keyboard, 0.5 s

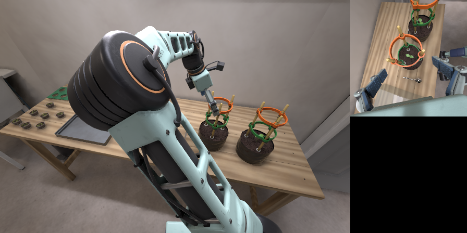R 154 403 509, 42 90 8, 20 0 -98, 136. Base. Camera 690, 0 69 73, 100 0 0

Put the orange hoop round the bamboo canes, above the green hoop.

> a65 r16 s13
